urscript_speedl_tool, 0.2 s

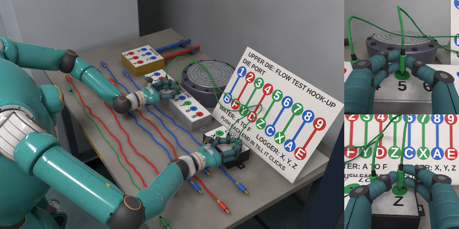R 211 889 915, 84 2 55, 55 -8 -83, 6, tips 0 -14 145, 12 10 146, -12 10 146. L 10 889 1238, 85 4 53, 53 2 -85, 7, tips 0 14 145, 12 -10 146, -12 -10 146. Base. Camera 1830, 0 64 77, 100 0 0

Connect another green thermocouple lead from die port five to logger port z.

speedl(in_tool([-0.029, -0.002, 0.002, 0.00, 0.00, 0.00]), a=5) # right
rq_move(255) # right
set_thumb([0.000, 0.000, 0.000]) # right
set_index([0.000, 0.000, 0.000]) # right
set_middle([0.000, 0.000, 0.000]) # right
speedl(in_tool([-0.026, 0.000, 0.002, 0.00, 0.00, 0.00]), a=5) # left
rq_move(255) # left
set_thumb([0.000, 0.000, 0.000]) # left
set_index([0.000, 0.000, 0.000]) # left
set_middle([0.000, 0.000, 0.000]) # left
set_base([0.000, 0.000, 0.00])
